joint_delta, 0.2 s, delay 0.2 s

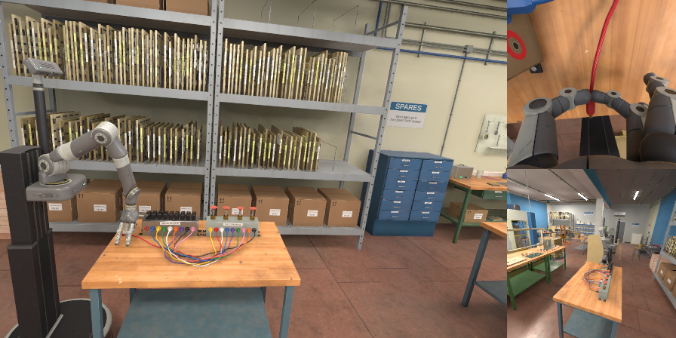R joints 25 53 27 125 115 -29 -10, 442 -5 47, -6 -4 -100, -16 -99 5, 0, tips 0 -13 159, 30 98 175, 0 9 161, -30 102 174. Torso joints 978. Base. Camera 862 -1673 925, 18 95 -24, 98 -17 8

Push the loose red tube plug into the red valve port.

R507501503499505500495500t500515489i500496502m500475482r500496501 B500500500
